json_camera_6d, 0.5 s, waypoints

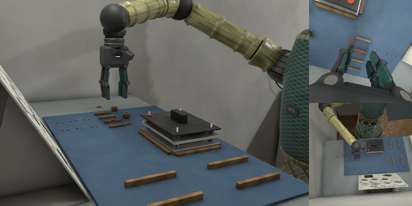R -129 -35 1054, -3 97 25, -88 9 -46, 45. Base. Camera 342, 3 -97 -24
{"arm": {"position": [-0.129, -0.035, 1.054], "rotation": [0.466, 0.233, -0.854, -0.884, 0.091, -0.458], "gripper": 0.045}, "base": [0.000, 0.000, 0.000]}

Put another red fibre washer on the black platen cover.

{"arm": {"position": [-0.133, 0.044, 1.073], "rotation": [0.305, 0.246, -0.920, -0.952, 0.047, -0.303], "gripper": 0.027}, "base": [0.000, 0.000, 0.000]}
